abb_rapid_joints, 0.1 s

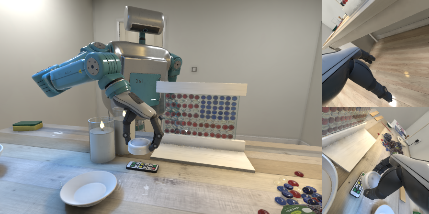R joints 61 46 -44 88 70 -68 -14, 593 -262 839, -4 -3 -100, 76 65 -5, 54, tips 15 12 124, 22 80 126, 4 81 125. L joints -12 10 -30 122 -23 -66 34, 340 120 652, 0 0 -100, -100 0 0, 96, tips 15 12 123, 21 -106 124, 4 -106 125. Torso joints 228. Camera 960 -453 1007, -81 56 -17, 57 82 2
T_ROB_R: MoveAbsJ [60.6,45.5,-43.7,87.5,69.7,-68.4,-13.6], vmax, fine, tool0;
T_ROB_R: g_MoveTo 53.5;
T_ROB_R: Set_thumb [15.4,12.1,124.2];
T_ROB_R: Set_index [21.7,79.7,125.6];
T_ROB_R: Set_middle [3.9,81.5,125.1];
T_ROB_L: MoveAbsJ [-11.7,10.2,-29.9,122.0,-23.0,-65.6,34.1], vmax, fine, tool0;
T_ROB_L: g_MoveTo 96.0;
T_ROB_L: Set_thumb [15.2,11.9,123.1];
T_ROB_L: Set_index [21.2,-105.6,124.3];
T_ROB_L: Set_middle [4.1,-106.2,125.3];
Set_torso [228.5];

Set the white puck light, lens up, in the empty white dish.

T_ROB_R: MoveAbsJ [61.6,48.2,-43.3,82.2,70.7,-66.6,-14.7], vmax, fine, tool0;
T_ROB_R: g_MoveTo 38.7;
T_ROB_R: Set_thumb [16.2,27.7,122.3];
T_ROB_R: Set_index [21.2,69.6,124.3];
T_ROB_R: Set_middle [4.1,75.0,123.8];
T_ROB_L: MoveAbsJ [-11.6,10.2,-29.9,121.9,-23.0,-65.5,34.1], vmax, fine, tool0;
